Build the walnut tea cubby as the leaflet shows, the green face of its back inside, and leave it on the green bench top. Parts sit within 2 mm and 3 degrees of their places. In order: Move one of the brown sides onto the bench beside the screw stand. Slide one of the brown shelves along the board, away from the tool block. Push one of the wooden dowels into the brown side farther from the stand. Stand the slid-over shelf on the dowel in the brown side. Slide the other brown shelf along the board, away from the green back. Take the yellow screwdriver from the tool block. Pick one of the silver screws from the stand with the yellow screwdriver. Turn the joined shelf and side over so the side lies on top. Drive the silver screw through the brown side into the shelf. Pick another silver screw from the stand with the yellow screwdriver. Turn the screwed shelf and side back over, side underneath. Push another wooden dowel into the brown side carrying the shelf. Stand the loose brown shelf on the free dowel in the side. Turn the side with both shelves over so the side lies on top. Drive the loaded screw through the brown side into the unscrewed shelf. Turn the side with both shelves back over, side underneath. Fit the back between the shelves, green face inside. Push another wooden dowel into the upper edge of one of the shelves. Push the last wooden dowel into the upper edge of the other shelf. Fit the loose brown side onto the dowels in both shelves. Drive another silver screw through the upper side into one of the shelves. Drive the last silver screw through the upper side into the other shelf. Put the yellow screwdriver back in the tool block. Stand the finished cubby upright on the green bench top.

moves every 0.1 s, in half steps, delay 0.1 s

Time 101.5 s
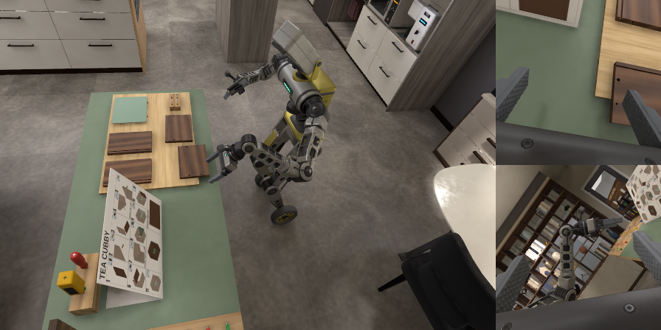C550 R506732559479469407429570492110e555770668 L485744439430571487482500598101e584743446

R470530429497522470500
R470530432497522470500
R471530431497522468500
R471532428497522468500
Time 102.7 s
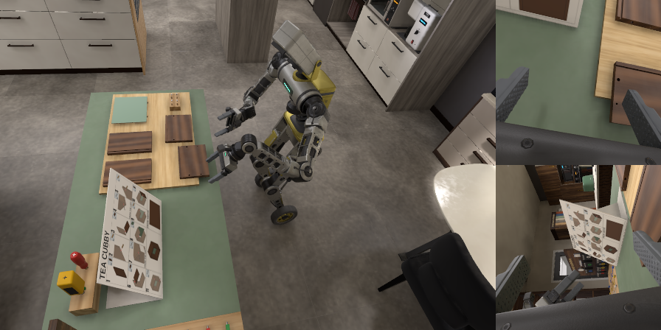C550 R488752512425497434492600505110e536783614 L485744439430571487482500598101e584743446

R472578453498510485500
R476578470500506492500
R484562485
R491534495
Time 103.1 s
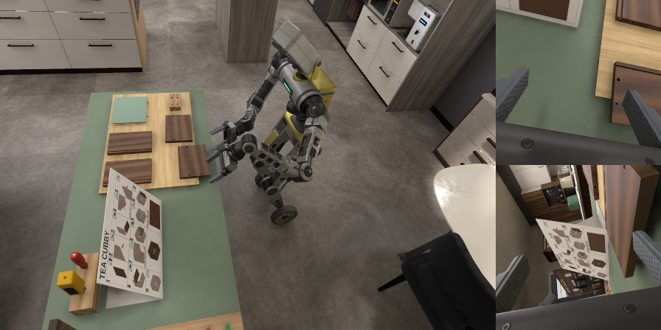C550 R482768501419507441506600504110e542784601 L485744439430571487482500598101e584743446

R499512499
hold
R500500500
hold
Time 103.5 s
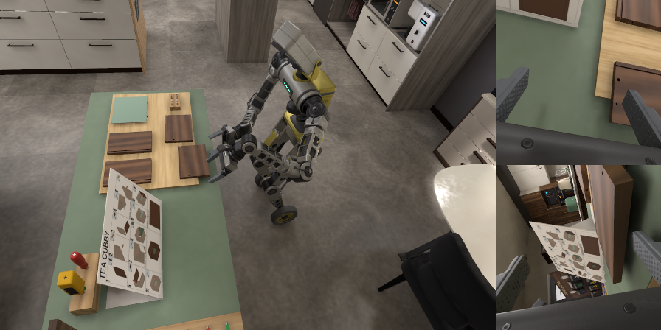C550 R481771500419507441506600504110e542784601 L485744439430571487482500598101e584743446

hold
hold
R499498501
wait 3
R494506495
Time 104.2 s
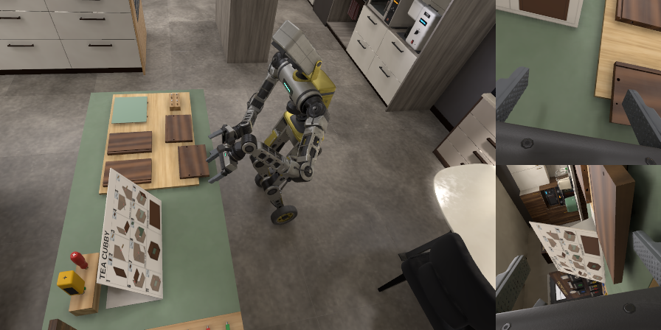C550 R481771501419507441506600504110e542784601 L485744439430571487482500598101e584743446

R487510491
R484512488
R485512487
R482506487
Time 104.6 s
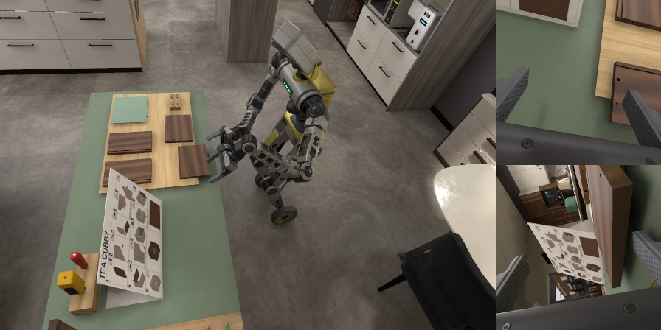C550 R479773499419507441506600504110e541783600 L485744439430571487482500598101e584743446

R478504485
R477504484 L499502499
R479504484
R478504485
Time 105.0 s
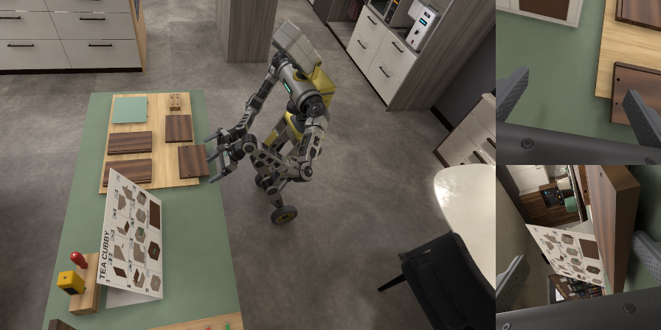C550 R475773496419507441506600504110e539781596 L485744439430571487482500598101e584743446

R478504485
R484504491
hold
hold
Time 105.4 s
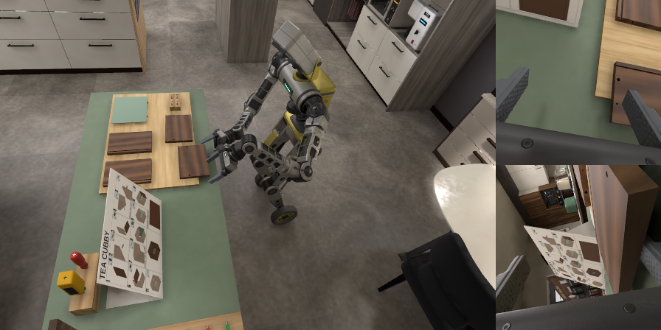C550 R471773493419507441506600504110e537779593 L485744439430571487482500598101e584743446

hold
R500496503496498502500
R502486504493500502500
R496478502497500494500
R493478499501500484500
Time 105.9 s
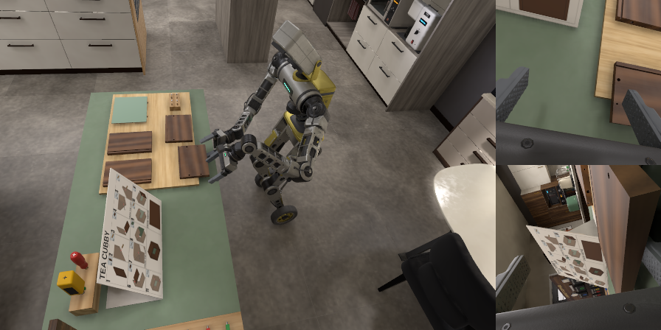C550 R471772493420505441505600502110e537779594 L485744439430571487482500598101e584743446

R491490498503500481500
R494504497505500480472
R496512499503500481500
R497514500503500481460
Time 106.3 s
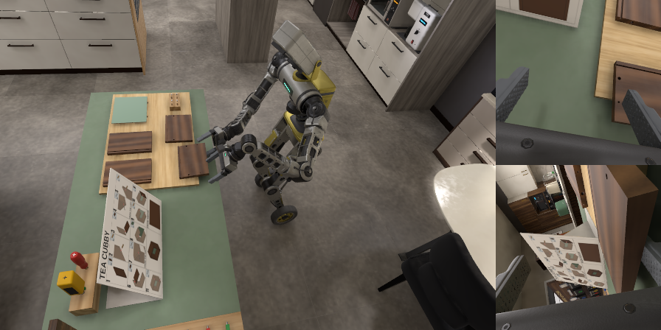C550 R469770493421517441518598504096e535777592 L485744439430571487482500598101e584743446

R500518500504500484470
R503516500502500486470
R503512500501500490500
R501506501503500494500
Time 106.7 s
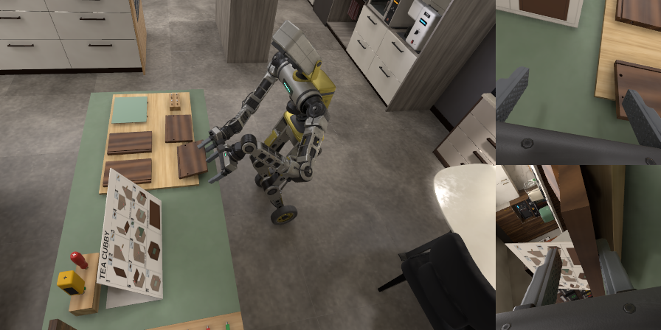C550 R469774493424528442530595506026e534776591 L485744439430571487482500598101e584743446

hold
R500500500500500500500
hold
R500500500500500500474
hold
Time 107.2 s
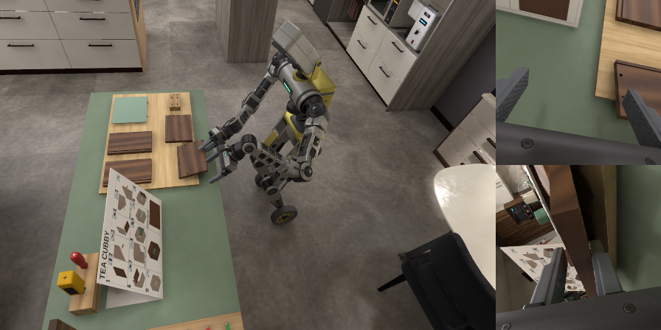C550 R469775493425530442533594507026e533776591 L485744439430571487482500598101e584743446

hold
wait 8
R501502499
hold
hold
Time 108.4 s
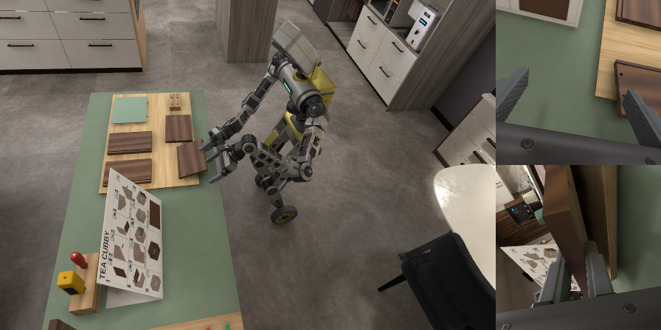C550 R469775493424530442532594507016e534776591 L485744439430571487482500598101e584743446

hold
R500476500
R501448501
R498414509497500503500
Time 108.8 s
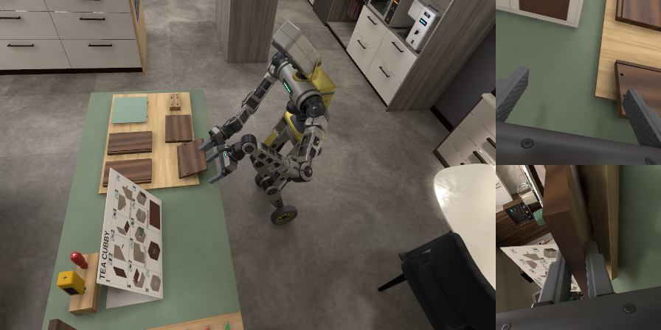C550 R469772493425531442533594508016e533776591 L485744439430571487482500598101e584743446

R493404523495500506500
R483422555492500512500
R475452583491500516500
R471478600491500519500
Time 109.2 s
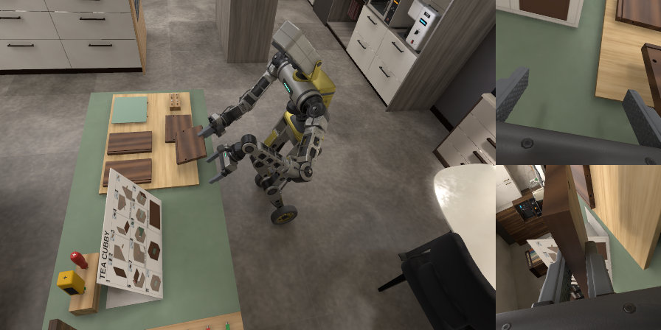C550 R467755501423526441528596504016e528773593 L485744439430571487482500598101e584743446

R471484603490502520500
R471490603490502520500
R471490603490502520500
R472492605491502519500
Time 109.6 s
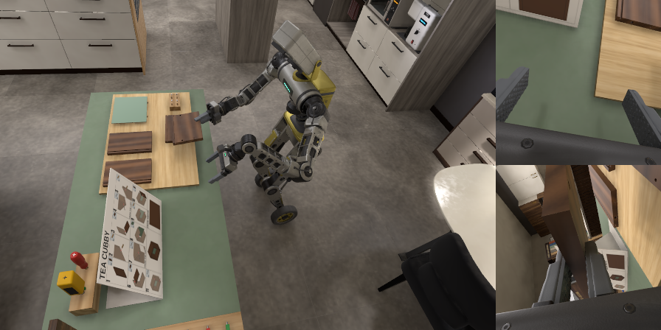C550 R460752527420508440513599496016e528779620 L485744439430571487482500598101e584743446

R475492604492502517500
R482494606494500516500
R489498607495500514500
R496504608496502510500
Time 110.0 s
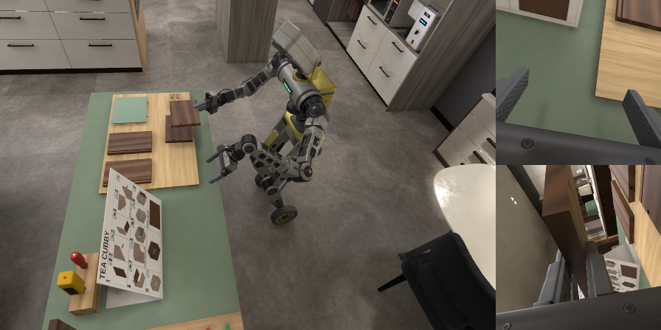C550 R456751547420498440503600492016e532778636 L485744439430571487482500598101e584743446

R502506607498502509500
R509510606
R513514604500502503500
R519518604503502500500
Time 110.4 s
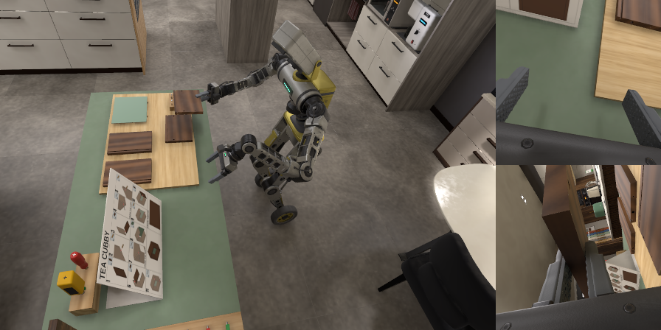C550 R457753570420493440498600491016e542774657 L485744439430571487482500598101e584743446

R523518602506502500500
R525520604506502500500
R525522604504502498500
R526520605504502498500
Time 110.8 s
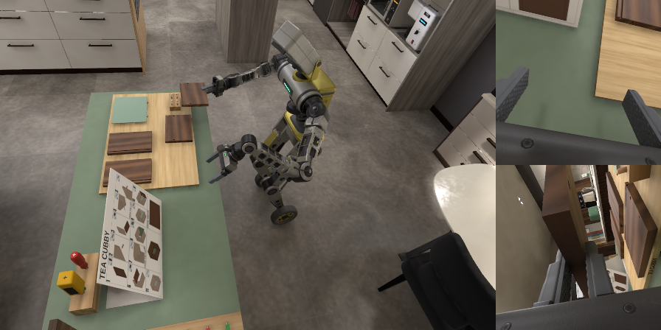C550 R463758595420497440499600496016e562763675 L485744439430571487482500598101e584743446

R526522605504504498500
R523532602503504500500
R520544594503504500500
R513570569
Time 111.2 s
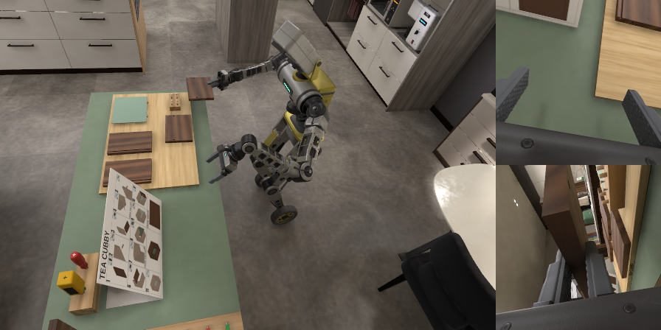C550 R468763614420499440500600499016e574757680 L485744439430571487482500598101e584743446

R506592541
R501588517500502500500
R502566504
R501534501
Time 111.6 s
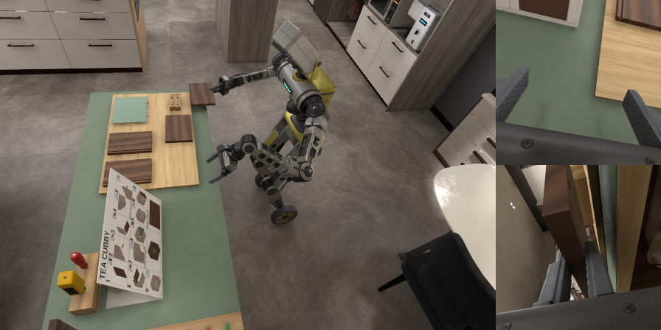C550 R469780621419500441500600501016e581764674 L485744439430571487482500598101e584743446

R500510500
hold
hold
R500508500
R501518501
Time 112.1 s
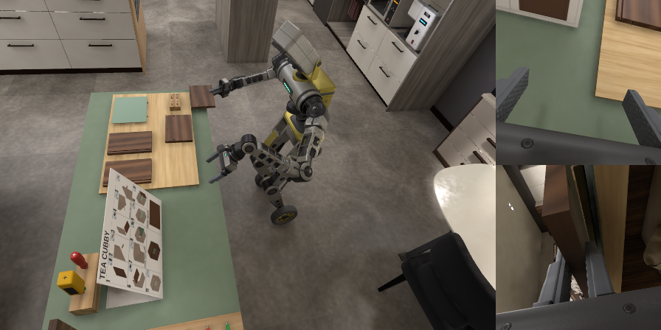C550 R469783621419501441501600501016e581766672 L485744439430571487482500598101e584743446

R501522501497500503500
R500518500
R500510500
R500502500500500500512
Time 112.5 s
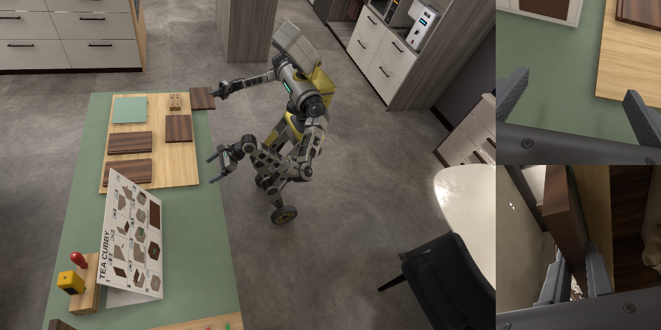C550 R470788621419500441500600500016e582769669 L485744439430571487482500598101e584743446

hold
hold
hold
hold
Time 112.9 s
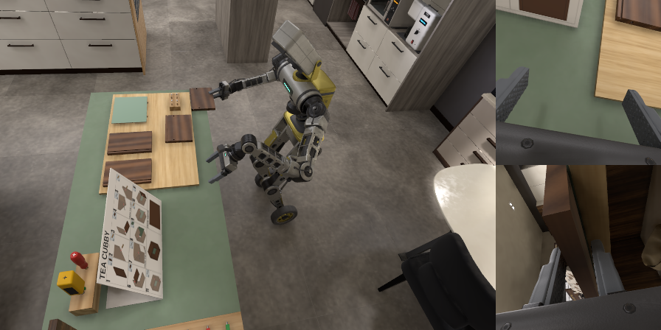C550 R470788621419500441500600500028e582769670 L485744439430571487482500598101e584743446

hold
R503500503
R518500513
R534500525
R542500531
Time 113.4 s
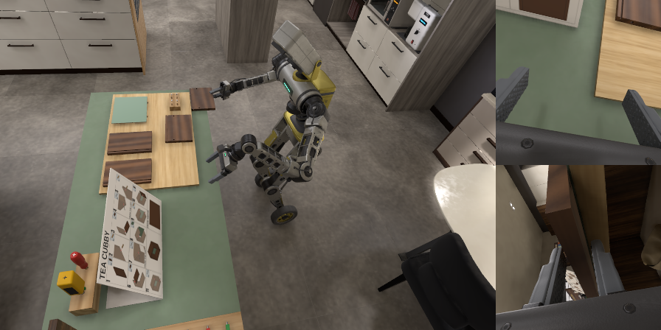C550 R472788623419500441500600500028e583768670 L485744439430571487482500598101e584743446

R539500528
R523500516
hold
R500500500
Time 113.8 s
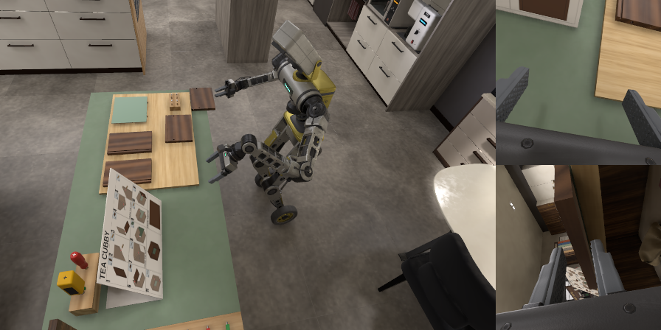C550 R479788628419500441500600500028e591765670 L485744439430571487482500598101e584743446

hold
R500496500
R500476500
R500452500 L500500497
R500424500
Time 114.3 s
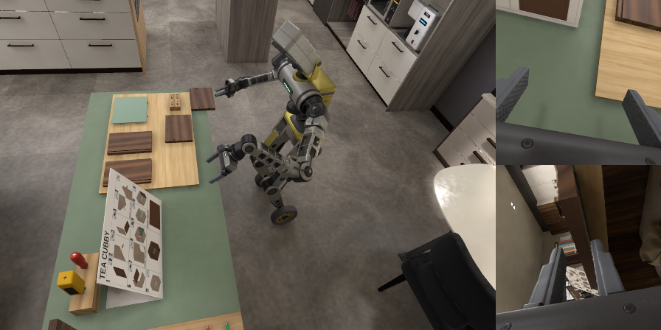C550 R479784628419500441500600500028e591762672 L485744439430571487482500598101e584743446

R499404501
R500396500
R496398496
R476408481502504507500
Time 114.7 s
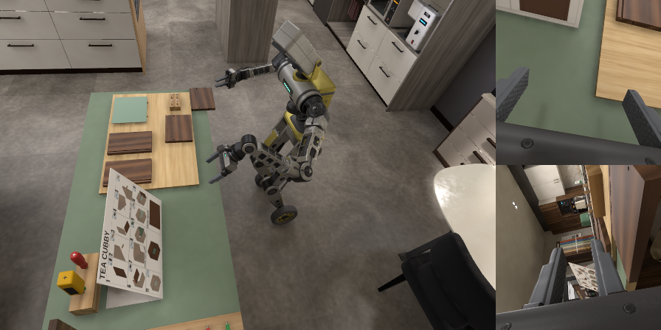C550 R479767628419500441500600500028e592753679 L485744438430571487482500598101e584743446

R457424464506508514500
R441446449514510518500
R433466436519510518500
R437480429525508514500
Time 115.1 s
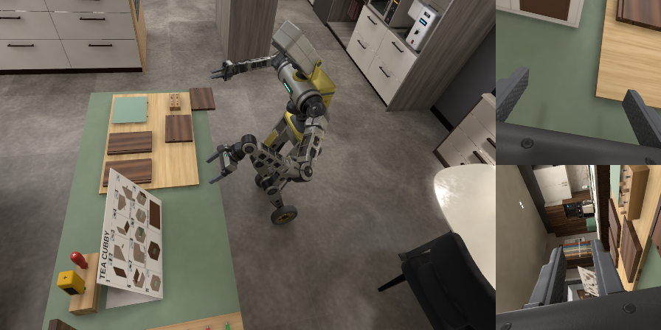C550 R469749619416496445490599508028e575751683 L485744438430571487482500598101e584743446

R446488429532504510500
R460492434537500507500
R472498442537496504500
R482502451536494503500
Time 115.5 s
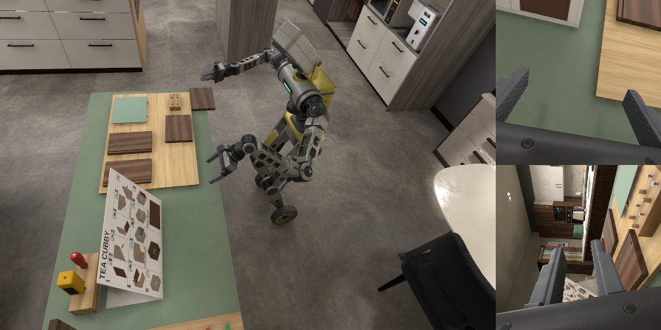C550 R458746604415503447483594531028e552741686 L485744438430571487482500598101e584743446

R487502461534494501500e436432501
R491502468534494501500e452454494
R493504472534492501497
R496506475534492501500
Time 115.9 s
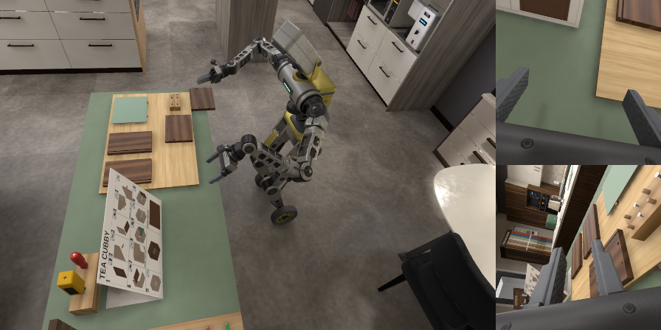C550 R456747596418515445480582553028e541730685 L485744438430571487482500598101e584743446

R497506476534492501500
R500506479535490500500
R502506483535488500500
R505508488534488501500
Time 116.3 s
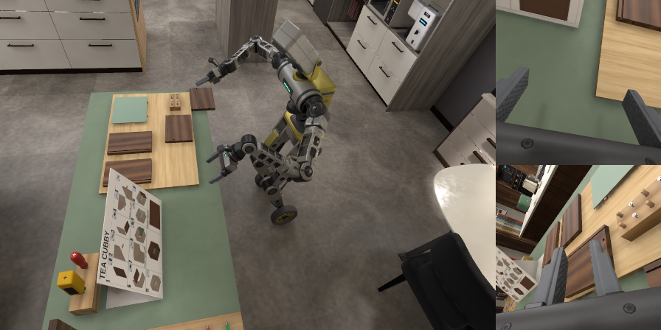C550 R455748592420527446477568569025e537730683 L485744438430571487482500598101e584743446

R507508493534488501500
R507508495535488500500
R508508497535488500500
R508510500534488501500
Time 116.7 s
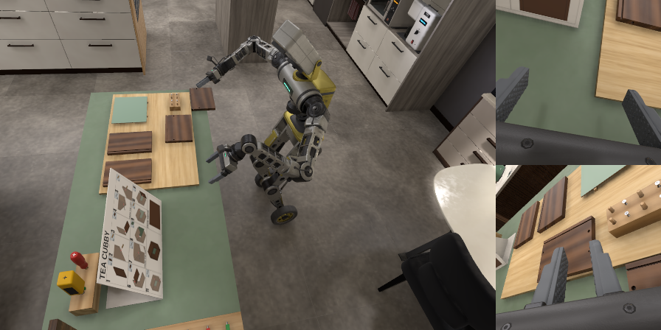C550 R456750590425541448470548582025e533729681 L485744438430571487482500598101e584743446

R509508505534488501500
R510508509534488498500
R510508512534488498500
R511508515534486498500
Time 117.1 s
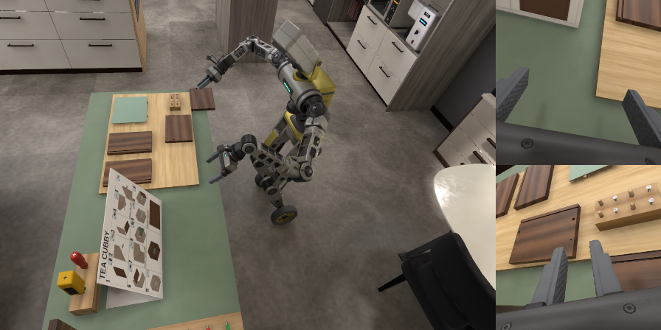C550 R458752591429554454462526589025e531729680 L485744438430571487482500598101e584743446

R509506517534486498500
R508506515528490499500
R508506510523492499500
R506504505513496498500
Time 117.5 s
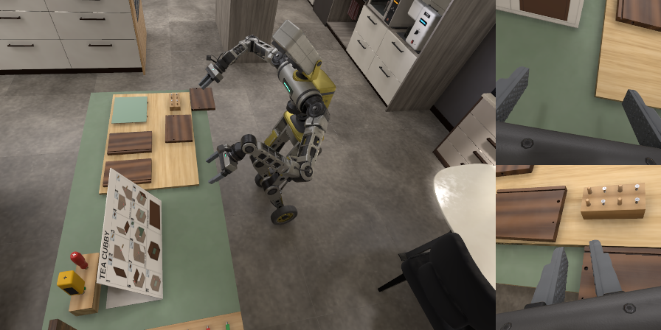C550 R461753594434565463453503588025e529728679 L485744438430571487482500598101e584743446

hold
R500500500500500500500
hold
hold
B505500498
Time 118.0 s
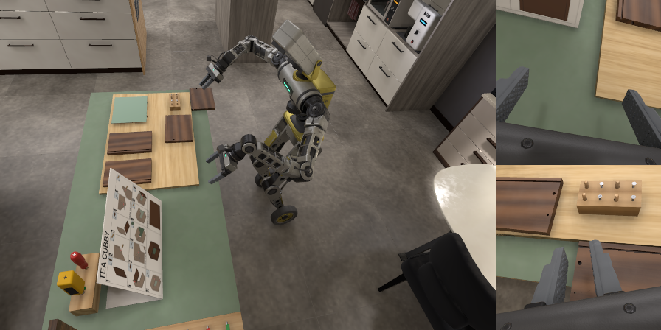C550 R461754595435567464452500588025e528728678 L485744438430571487482500598101e584743446

B515500493
B528500487
R494502500 B539499482
L497502500 B549499478
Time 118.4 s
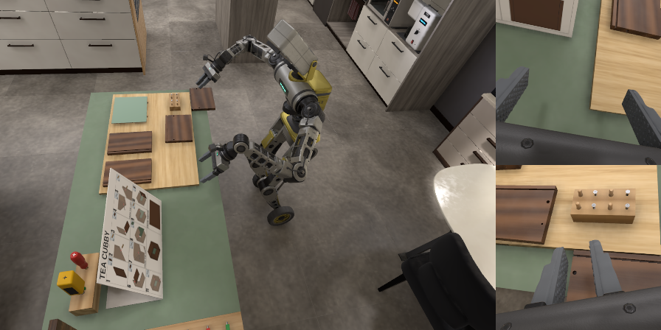C550 R454754596434567466454500589025e525728678 L474744439430570489484500599101e576743444

L497500503 B557499475
B562499472
B564498471
B563498471
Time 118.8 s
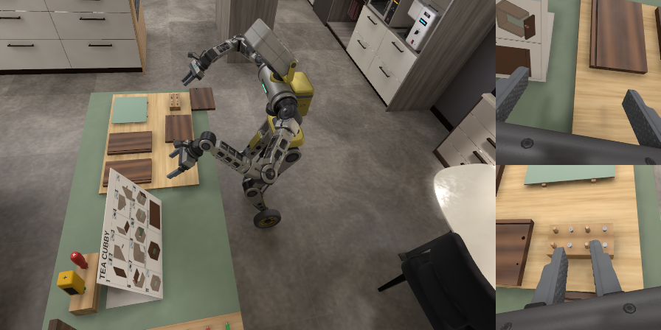C550 R432754600432567471461500592025e510728676 L439744442429571494492500600101e544743439

R501500501 B561498472
B556499474
B548499478
B538499483
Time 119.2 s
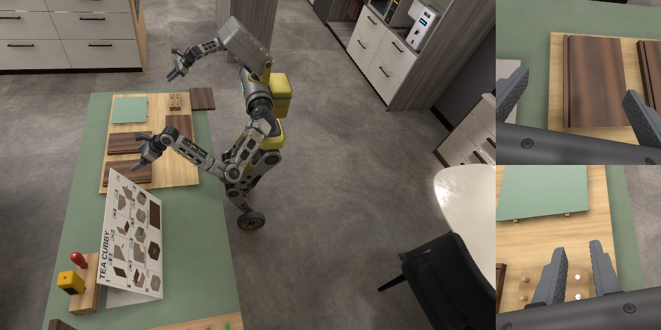C550 R410754607430567477469500595025e494728676 L404744449429571500500500600101e508743437

L504498498 B527499488
R501498499 B515500493
hold
R503498500
